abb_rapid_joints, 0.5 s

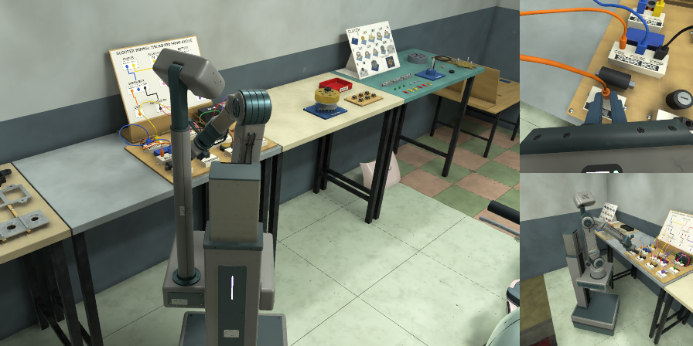R joints -41 -12 -20 141 52 31 -88, 360 213 909, 26 60 -76, 92 -39 0, 12. Torso joints 345. Base. Camera -1247 -33 1808, 86 -2 -50, 0 -100 4
MoveAbsJ [-40.6,-11.8,-19.9,141.1,52.4,31.2,-88.1], vmax, fine, tool0;
g_MoveTo 12.0;
Set_torso [345.1];
Set_base [0.0,0.0,0.0];

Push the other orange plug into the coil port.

MoveAbsJ [-40.9,-11.4,-20.2,141.5,53.5,30.7,-89.4], vmax, fine, tool0;
g_MoveTo 0.1;
Set_base [-0.1,0.0,0.0];
